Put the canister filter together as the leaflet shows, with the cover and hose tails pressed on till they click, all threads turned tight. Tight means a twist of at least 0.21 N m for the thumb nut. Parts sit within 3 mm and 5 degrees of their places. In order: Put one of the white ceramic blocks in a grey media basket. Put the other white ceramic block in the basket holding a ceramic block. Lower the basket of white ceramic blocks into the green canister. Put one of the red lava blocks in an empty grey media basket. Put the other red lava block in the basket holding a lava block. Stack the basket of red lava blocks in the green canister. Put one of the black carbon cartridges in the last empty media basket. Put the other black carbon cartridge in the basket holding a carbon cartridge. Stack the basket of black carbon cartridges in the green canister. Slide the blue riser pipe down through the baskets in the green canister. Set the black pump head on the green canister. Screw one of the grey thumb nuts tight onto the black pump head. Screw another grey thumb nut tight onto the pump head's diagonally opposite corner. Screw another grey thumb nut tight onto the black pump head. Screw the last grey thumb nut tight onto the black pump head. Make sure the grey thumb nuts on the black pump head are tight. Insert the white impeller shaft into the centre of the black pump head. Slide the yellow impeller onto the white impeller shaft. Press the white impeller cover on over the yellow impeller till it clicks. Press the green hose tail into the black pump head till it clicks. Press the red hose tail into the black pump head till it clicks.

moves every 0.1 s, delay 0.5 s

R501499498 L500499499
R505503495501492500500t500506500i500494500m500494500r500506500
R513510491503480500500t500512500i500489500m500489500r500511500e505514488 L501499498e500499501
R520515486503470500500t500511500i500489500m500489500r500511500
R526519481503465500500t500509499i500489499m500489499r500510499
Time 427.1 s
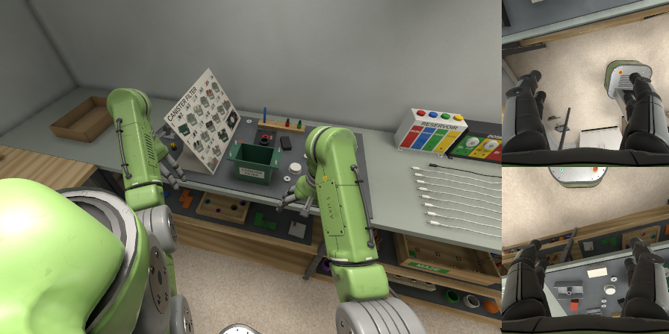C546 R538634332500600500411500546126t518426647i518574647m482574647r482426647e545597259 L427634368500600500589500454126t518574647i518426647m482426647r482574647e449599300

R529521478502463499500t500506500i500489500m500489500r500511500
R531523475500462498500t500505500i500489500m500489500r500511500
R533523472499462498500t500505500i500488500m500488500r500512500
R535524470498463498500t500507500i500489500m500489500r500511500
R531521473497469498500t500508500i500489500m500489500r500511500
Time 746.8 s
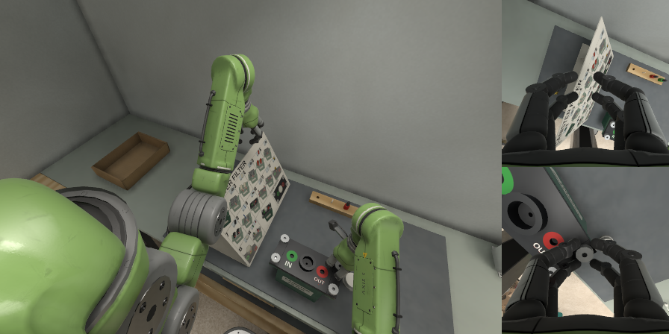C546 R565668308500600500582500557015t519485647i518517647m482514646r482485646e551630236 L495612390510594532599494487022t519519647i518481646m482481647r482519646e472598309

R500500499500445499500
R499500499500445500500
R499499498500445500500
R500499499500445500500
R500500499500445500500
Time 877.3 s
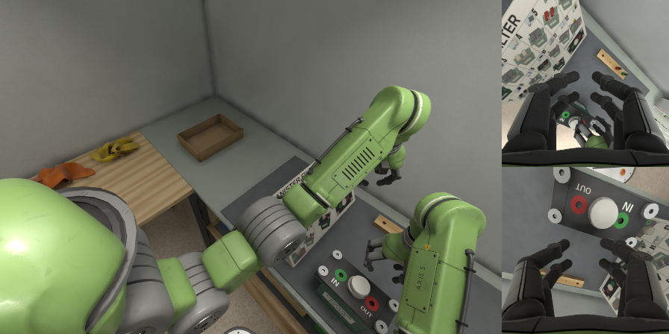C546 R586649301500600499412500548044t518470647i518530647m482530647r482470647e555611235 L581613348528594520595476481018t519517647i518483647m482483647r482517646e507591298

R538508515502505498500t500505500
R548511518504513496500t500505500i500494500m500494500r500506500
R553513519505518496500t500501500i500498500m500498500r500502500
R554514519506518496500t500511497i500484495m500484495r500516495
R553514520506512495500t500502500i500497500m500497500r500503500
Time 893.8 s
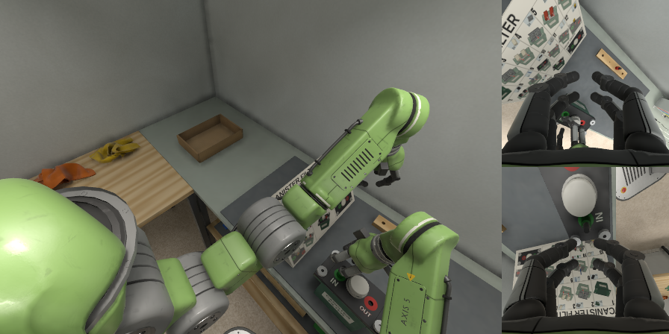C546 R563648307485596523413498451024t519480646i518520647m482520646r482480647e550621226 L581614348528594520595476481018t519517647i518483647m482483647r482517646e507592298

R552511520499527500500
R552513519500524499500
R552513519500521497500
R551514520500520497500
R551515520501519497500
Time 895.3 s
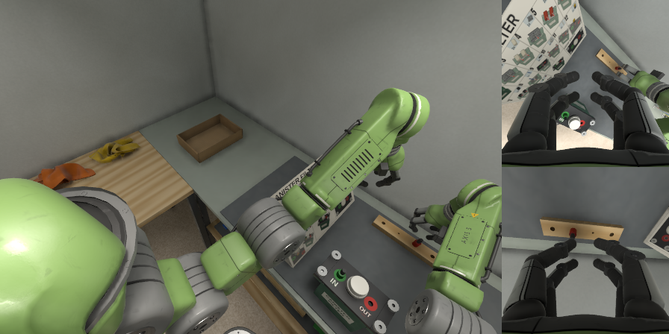C546 R643666337514597520423498564025t519480646i518521647m482520646r482480647e583617264 L581614348528594520595476481018t519517647i518483647m482483647r482517646e507592297

hold
hold
hold
hold
hold
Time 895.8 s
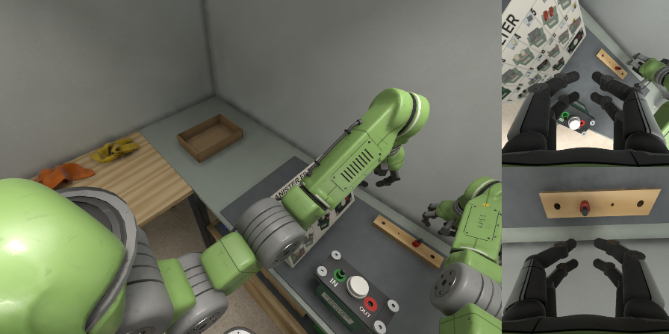C546 R658671343520596520432499574025t519480646i518521647m482520646r482480647e593607272 L581614348528594520595476481018t519517647i518483647m482483647r482517646e506592297

hold
R497498499
hold
R498498499
hold
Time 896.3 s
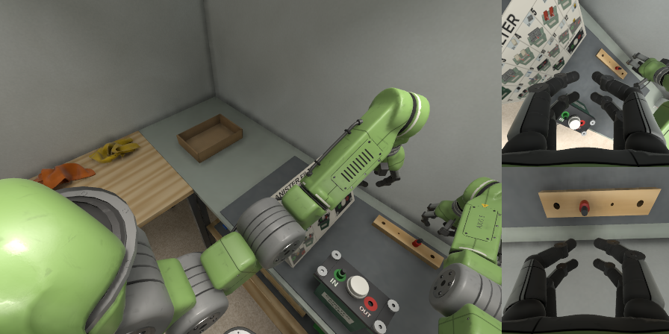C546 R658671343521596520432499573025t519480646i518521647m482520646r482480647e593607272 L581614348528594520595476481018t519517647i518483647m482483647r482517646e507592297

R497503498
R494512495499500500500
R492519493
R491522492499500500500
R492521493
R494517494
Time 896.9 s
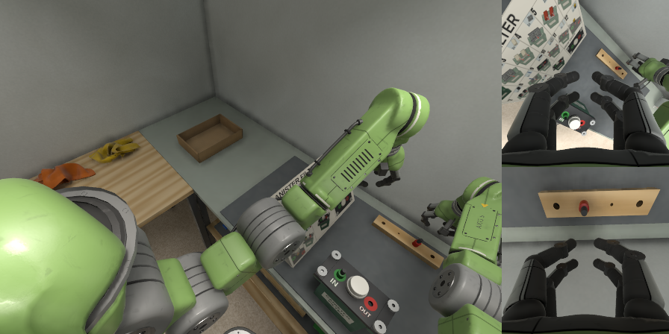C546 R658671343521596520432499573025t519480646i518521647m482520646r482480647e593607272 L581614348528594520595476481018t519517647i518483647m482483647r482517646e507592297

R496513497500500500500
R497512498
R498512499
R499511499
R498508499
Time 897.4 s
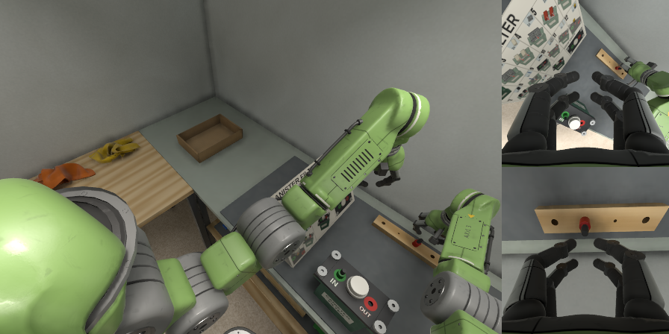C546 R655682340521596519432500573025t519480646i518521647m482520646r482480647e591612270 L581614348528594520595476481018t519517647i518483647m482483647r482517646e507592297

R498503499
hold
hold
hold
hold
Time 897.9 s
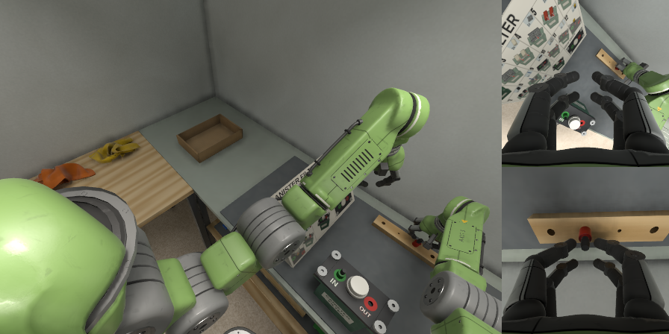C546 R654689340520596519432500573025t519480646i518521647m482520646r482480647e591613270 L581614348528594520595476481018t519517647i518483647m482483647r482517646e507592297

hold
R498498499
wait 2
Rt500503500i500497500m500498500r500503500
Rt500505500i500495500m500495500r500505500
Ri500495500r500505500
Rt500505500i500494500m500495500r500505500
Rt500505500i500494500m500495500r500505500
Rt500505500i500494500m500495500r500505500
Rt500499500i500499499m500495500r500506500
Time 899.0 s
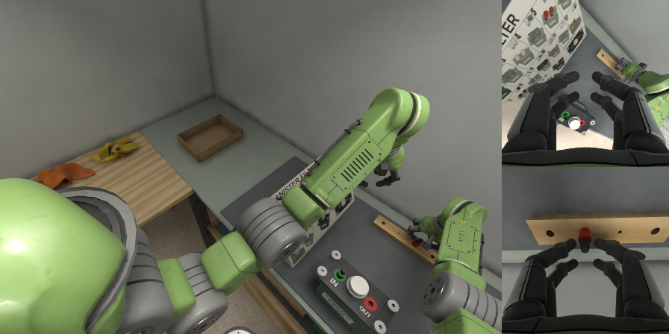C546 R654690340521596519432500573024t519480646i518520647m482520646r482480647e591613270 L581614348528594520595476481018t519517647i518483647m482483647r482517646e507592297

Rm500495500r500506500
Rm500495500r500506500
Rm500495500r500505500
Rt500502499i500498499m500498499r500502499
Rt500506498i500493498m500494497r500507496
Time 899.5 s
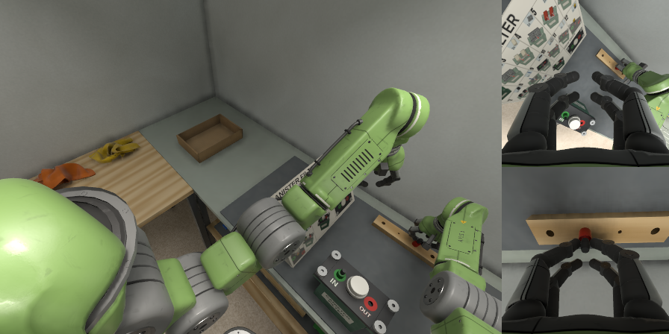C546 R654689340521596519432500573011t519487647i518514648m482513647r482488647e591613270 L581614348528594520595476481018t519517647i518483647m482483647r482517646e507592297

Rt500505498i500494498m500495497r500505496
Rt500504499i500494498r500505497
Rr500505498
Ri500494498
hold
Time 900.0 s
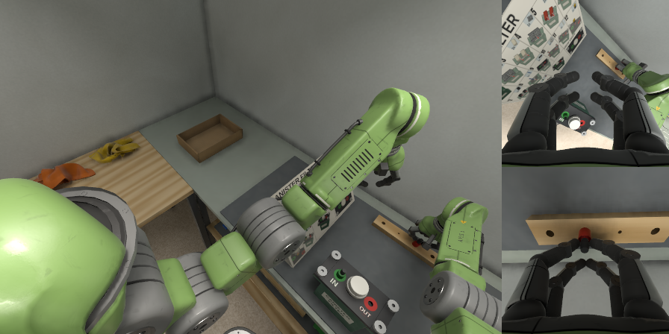C546 R654690340520596519432500573013t519485647i518514646m482508647r482494647e591613270 L581614348528594520595476481018t519517647i518483647m482483647r482517646e507592297

Ri500493498m500495498r500506498
Rt500504499
R498498498t500505498r500506497
Rm500494498
Ri500493497r500507497
Rm500494497
Ri500492497
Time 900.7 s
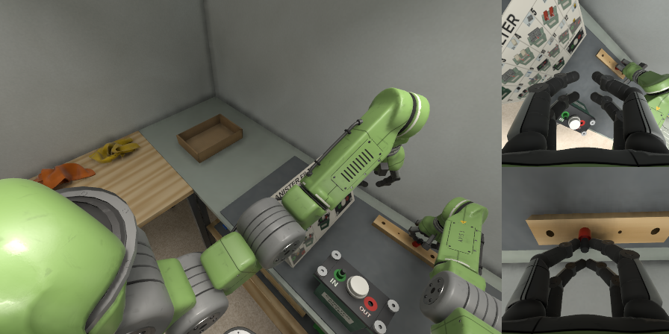C546 R654690340521596519432500573010t519486647i518513646m482507646r482494646e591613270 L581614348528594520595476481018t519517647i518483647m482483647r482517646e507592297

Rt500505498m500493497
Rt500506498r500508497
hold
Ri500491497m500492497
Rr500508496
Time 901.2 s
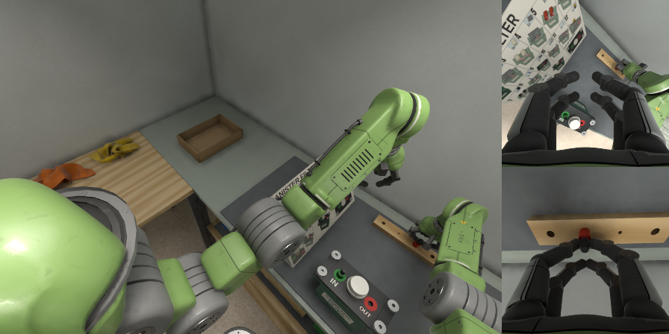C546 R654689339520596519432500573010t519487646i518513646m482507646r482495646e591613270 L581614348528594520595476481018t519517647i518483647m482483647r482517646e507592297

hold
Ri500490496r500509496
Rt500507497m500491496
R498494499
R499488499
R499484500501500499500i500489495m500490495r500510495
R499482500t500508497
R498479499501500499500i500488495r500511495
R498474499m500489496
R499473499m500489495
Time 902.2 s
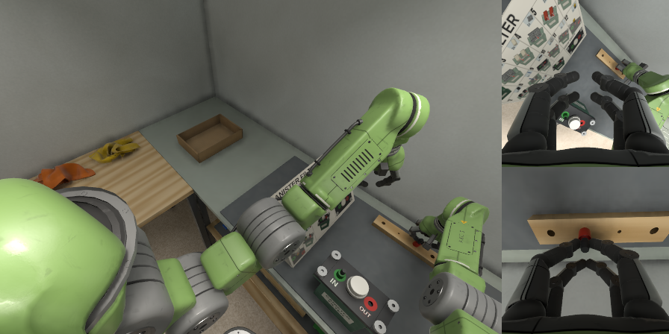C546 R654688339521596519432500573009t519487646i518513646m482507646r482495646e591613270 L581614348528594520595476481018t519517647i518483647m482483647r482517646e507592297

R499473499
R498480499
hold
hold
hold
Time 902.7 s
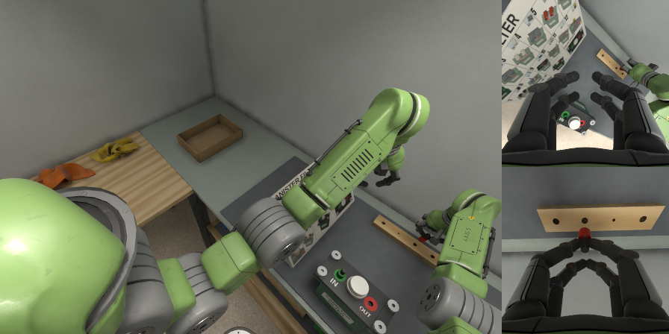C546 R654677340522595521432500573009t519487646i518512646m482507646r482495646e589614268 L581614348528594520595476481018t519517647i518483647m482483647r482517646e507592297

R499498499
B500501499
B500508491
B501520478
B502534462
B503546450
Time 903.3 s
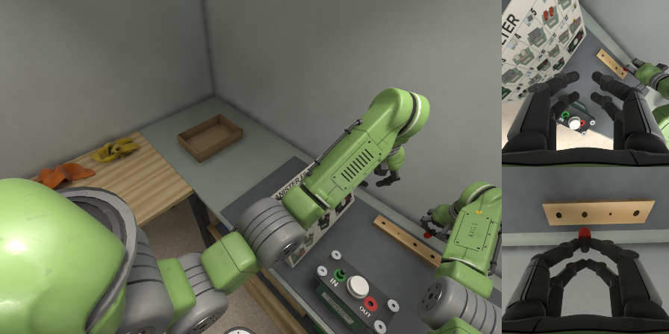C546 R654671340522595520432500573009t519487646i518512646m482506646r482495646e589613268 L581614348528594520595476481018t519517647i518483647m482483647r482517646e507592297

B504554441
B504557438
B504556439
B504551444
B503541454
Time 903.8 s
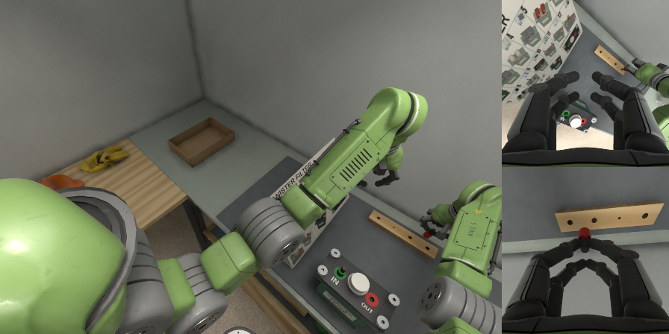C546 R653671340521596520432500573009t519487646i518512646m482506646r482495646e588613270 L579614349528594520595476481018t519517647i518483647m482483647r482517646e505592298

B502529467
B501515483
hold
hold
hold
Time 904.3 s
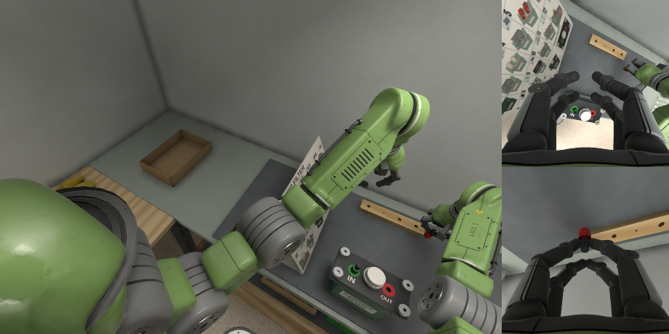C547 R655670339522595520432500573009t519487646i518512646m482506646r482495646e593613269 L582614348528594519595475481018t519517647i518483647m482483647r482517646e510592296

hold
hold
hold
hold
hold
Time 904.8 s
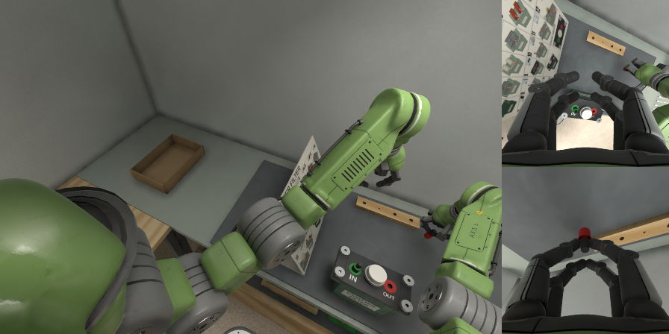C546 R654671339522595520432500573009t519487646i518512646m482506646r482495646e589613268 L581614348528594520595476481018t519517647i518483647m482483647r482517646e507592297

hold
R498498497500501500500
R489496492499505501500
R479492485498511502500
R469486476499518503500
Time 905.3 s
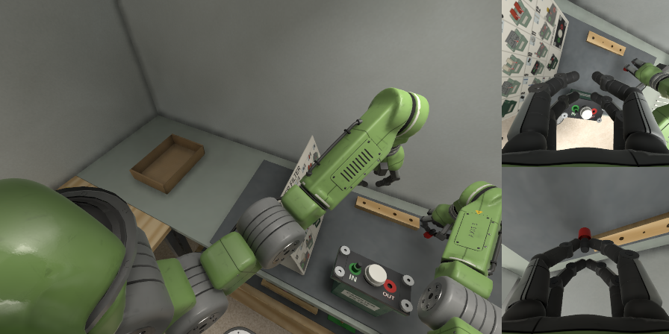C547 R654671339522595520432500573009t519487646i518512646m482506646r482495646e590613268 L581614348528594519595476481018t519517647i518483647m482483647r482517646e507592297

R462479469499523503500
R458475465499526502500
R458474464500528502500
R458474464500530502500
R458474465500532502500
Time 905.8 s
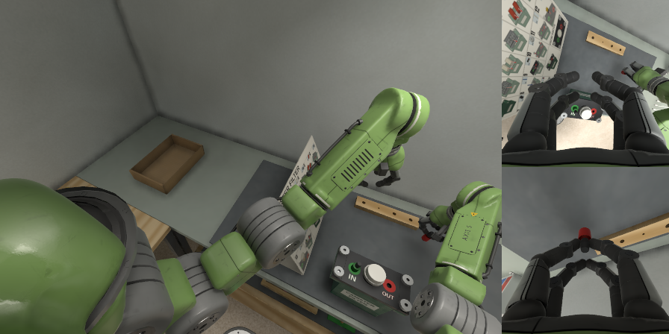C546 R648669335522596516441500581009t519487646i518512646m482506646r482495646e586616266 L581614348528594520595476481018t519517647i518483647m482483647r482517646e506592297

R457474465500531501500
R456477465500528500500
R456483465498520500500
R458488466495513499500
R465495472495510499500
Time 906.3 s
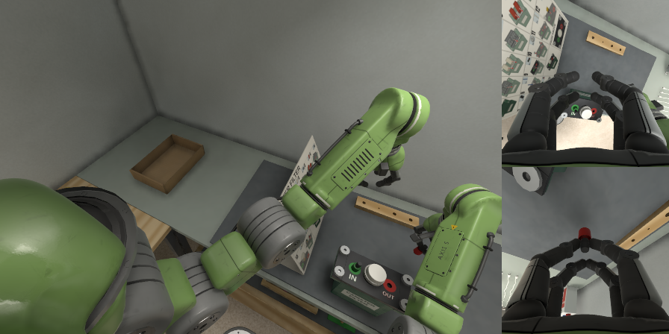C546 R627655316525597506488497599009t519487646i518512646m482506646r482495646e572624255 L581614348528594520595476481018t519517647i518483647m482483647r482517646e507592298

R475500481497508500500
R487502490498505500500
Re497490494
hold
hold
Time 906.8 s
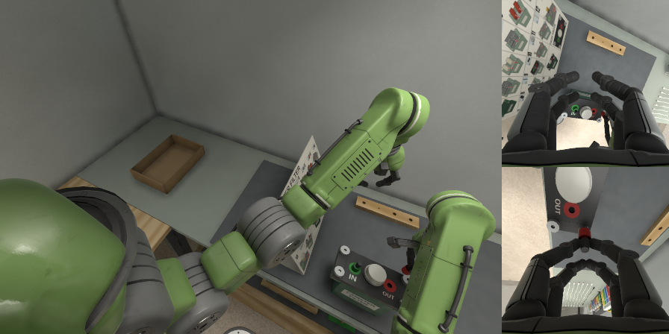C546 R605646298527596494526498596009t519487646i518512646m482506646r482495646e559621241 L581614348528594519595476481018t519517647i518483647m482483647r482517646e507592298

Re498491496
Re498492496
R498500498
R498501499
hold
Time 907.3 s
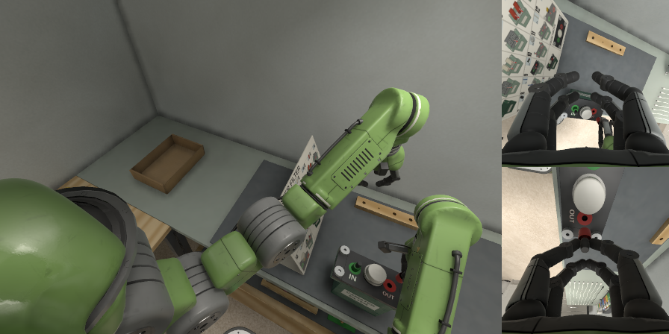C546 R601646294527596491532500595009t519487646i518512646m482506646r482495646e555618236 L581614348528594520595476481018t519517647i518483647m482483647r482517646e507592298

hold
hold
hold
R499505499502500503500
R500511499503500507500
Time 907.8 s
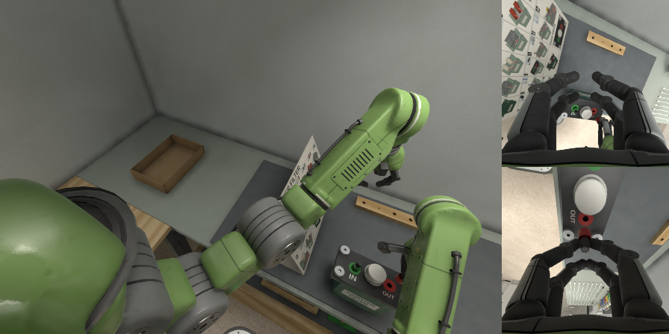C546 R601647294527596491532500595009t519487646i518512646m482506646r482495646e555618236 L581614348528594520595476481018t519517647i518483647m482483647r482517646e507592298

R501514499503500508500
R501514499503500507500
R500513499502500504500
R499513499
R497512500
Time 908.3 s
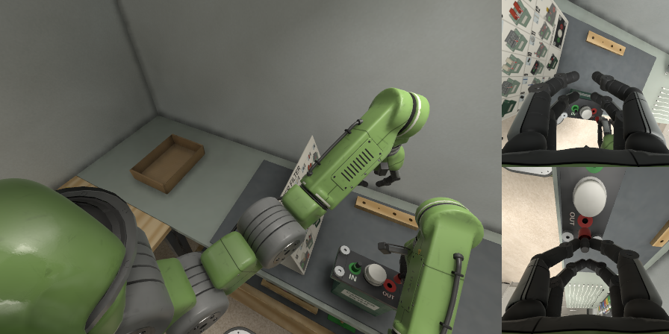C546 R601649294523597492532500595009t519487646i518512646m482506646r482495646e555619236 L581614348528594520595476481018t519517647i518483647m482483647r482517646e507592298

R497510500500500498500
R498508499
R499507500
R499506500
R499505499
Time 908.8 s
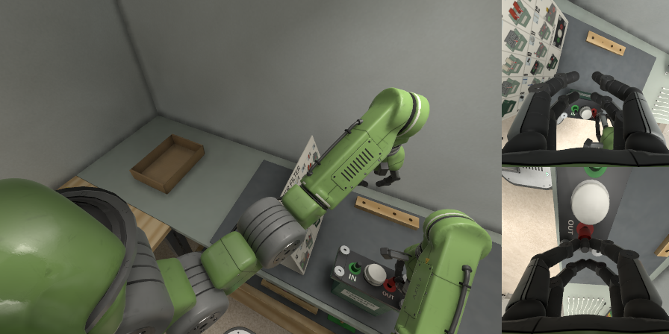C546 R601657294515599495532500595009t519487646i518512646m482506646r482495646e556624235 L581614348528594520595476481018t519517647i518483647m482483647r482517646e507592298

Re497480494
hold
Re497479494
hold
hold
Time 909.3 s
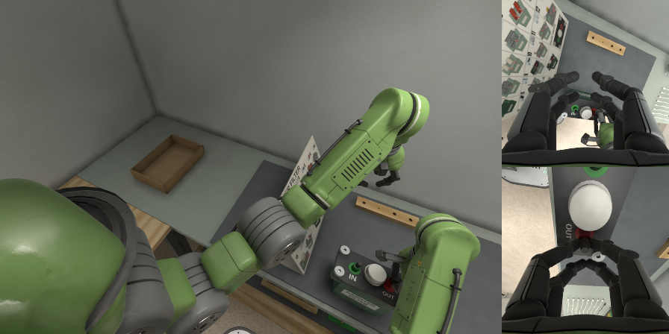C546 R601660294517598495532499595009t519487646i518512646m482506646r482495646e556628235 L581614348528594520595476481018t519517647i518483647m482483647r482517646e507592298

R498498499
R498492499
R499487499
R499484499
R499480498499501500500
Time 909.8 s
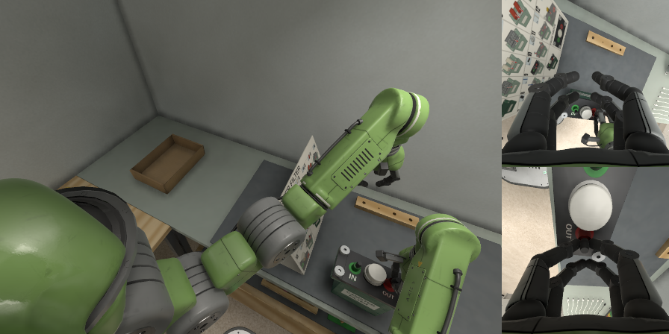C546 R601660295517599496532499595009t518487646i518512646m482506646r482495646e556629235 L581614349528594520595476481018t519517647i518483647m482483647r482517646e508592298

R499478498499504501500
R499480497500510501500
R499485497500515501500
R499492498500511501500
hold
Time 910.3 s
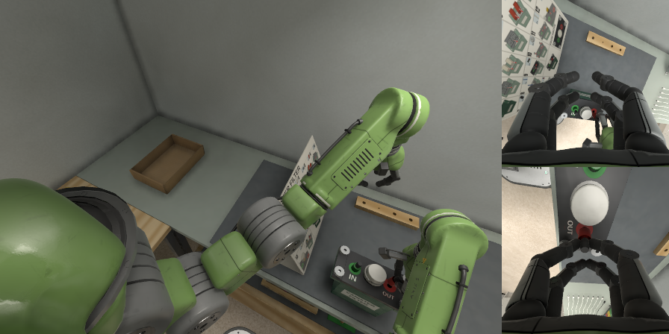C546 R601655294516599495532499595009t519487646i518512646m482506646r482495646e556625235 L581614348528594520595476481018t519517647i518483647m482483647r482517646e507592298

hold
hold
hold
hold
R499499500
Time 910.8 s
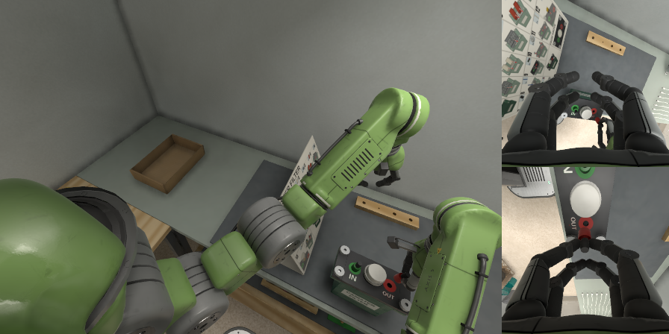C546 R601647293513599492548501588009t519487646i518512646m482506646r482495646e557614236 L581614348528594520595476481018t519517647i518483647m482483647r482517646e507592298

R500499500
R500499500
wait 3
R498509499
R498518500e499512498
R498520500e499512498 Le501499501
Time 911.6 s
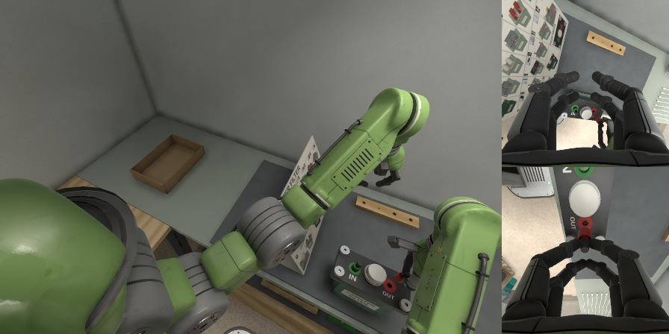C546 R601647293513599492548501588009t519487646i518512646m482506646r482495646e557614236 L581614348528594520595476481018t519517647i518483647m482483647r482517646e507592298

R498517500501500500500
R499514499e499507497
R499512499
R498510499
R498508499
R499506500
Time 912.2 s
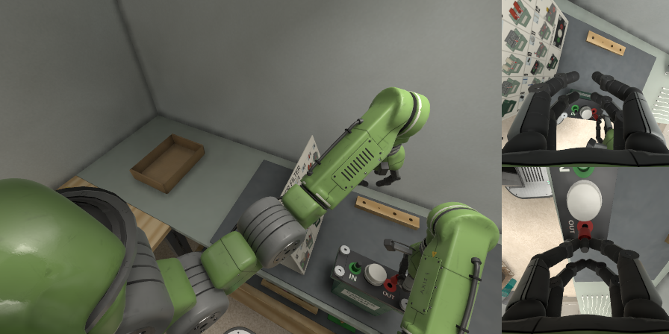C546 R601653293513599492548501588009t519487646i518512646m482506646r482495646e556617235 L581613348528594520595476481018t519517647i518483647m482483647r482517646e507591298

R499505500
R499505499
hold
hold
R499497500
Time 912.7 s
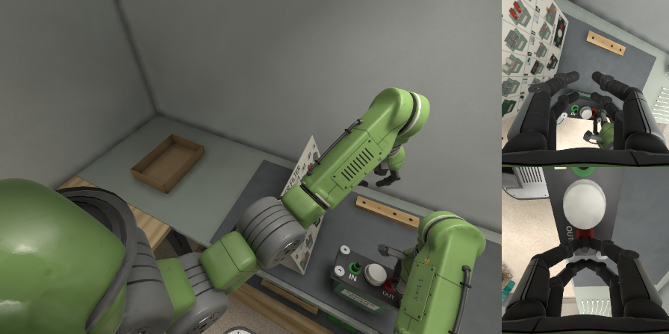C546 R601660293513599493548500588009t519487646i518512646m482506646r482495646e556621234 L581614348528594520595476481018t519517647i518483647m482483647r482517646e507591298

R498489499
R499482500
R499478499
R498475498500501499500
R498475498
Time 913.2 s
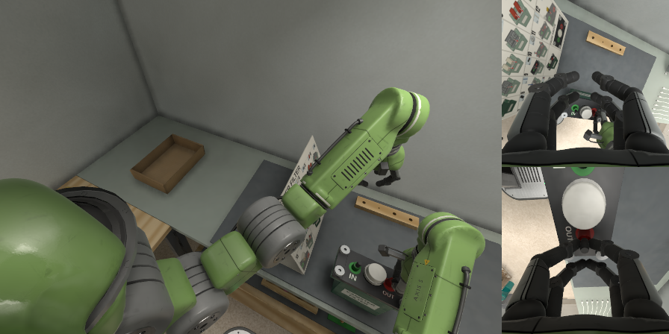C546 R601660294513599493548499588009t518487646i518512646m482506646r482495646e556622235 L581614349528594520595476481018t519517647i518483647m482483647r482517646e508591298

R499484499
hold
R500499500
Rt500509496i500489496r500512494
R499500499500500499500e499499500
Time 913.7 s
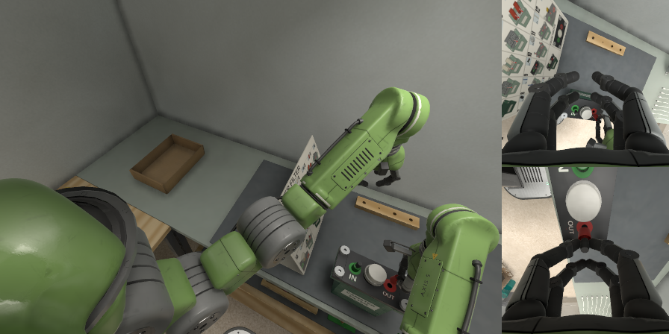C546 R601651293514599493548500588009t519487646i518512646m482506646r482495646e556615235 L581614348528594520595476481018t519517647i518483647m482483647r482517646e507591297

R498504499499500496500e498501498
R497509500497500494500e497507500
R497513500497500493500
R498513501497500492500
R499512500498500494500
